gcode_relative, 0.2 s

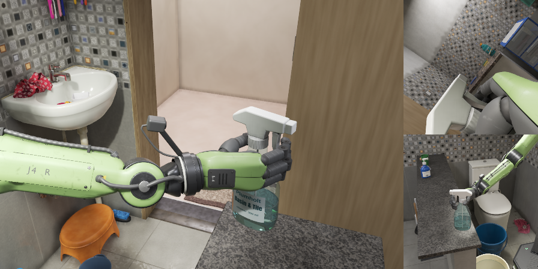R 653 -411 208, 87 49 1, 49 -87 0, 29, tips 15 28 123, 20 74 125, 4 69 124, -12 70 122. Camera 327 -843 506, 37 80 -48, 91 -42 1

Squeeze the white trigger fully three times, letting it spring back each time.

G91 G1 X0.0 Y0.0 Z0.0 A0.0 B0.0 C0.0 S7.8
M100 (thumb) 0.1 2.1 -1.1
M100 (index) 0.4 -4.5 -0.9
M100 (middle) -0.1 -3.4 -0.7
M100 (ring) 0.0 -2.9 0.0
